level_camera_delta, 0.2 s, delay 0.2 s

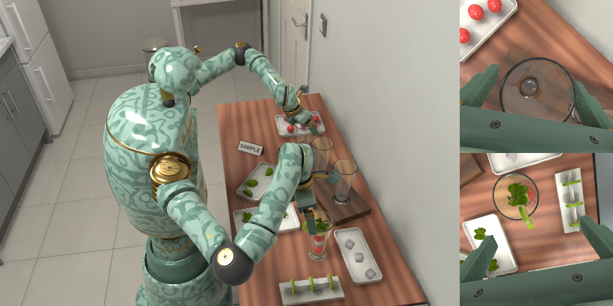R 147 844 743, 18 98 2, 9 1 -100, 110. L 220 923 1252, 42 86 28, 57 -1 -82, 94. Base. Camera 1083, -5 64 77, 100 8 0

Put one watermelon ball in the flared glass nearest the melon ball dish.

R500500500 L500494500500500500500 B500500500
